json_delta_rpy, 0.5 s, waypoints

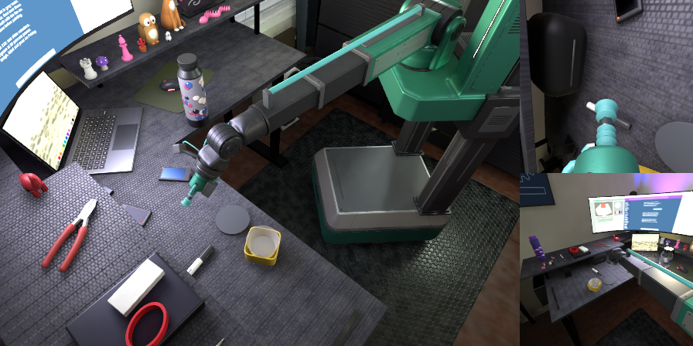R 783 518 113, 55 40 -73, -21 -79 -58, 40. Camera 620 1021 838, -3 -63 -77, -100 4 0

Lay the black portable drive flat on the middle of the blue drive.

{"arm": {"position": {"x": 142.3, "y": -55.5, "z": -42.8}, "rotation": {"roll": -12.5, "pitch": 16.7, "yaw": -9.5}}}
